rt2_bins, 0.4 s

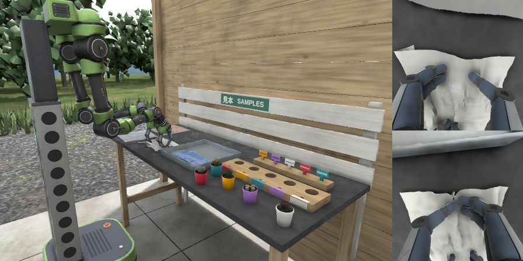R 510 -88 816, 0 0 -100, -100 -1 0, 3, tips 0 -10 143, 12 10 145, -12 11 145. L 511 77 818, 0 0 -100, 100 0 0, 40, tips 0 29 146, 12 -28 147, -12 -29 147. Base. Camera -247 -1469 1320, 57 78 -25, 81 -59 -1

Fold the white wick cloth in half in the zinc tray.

0 128 128 128 128 128 128 210 128 123 129 128 132 129 128 131 129 128 128 128 128 128 128 168 128 128 128 128 130 128 128 130 128 128 128 128
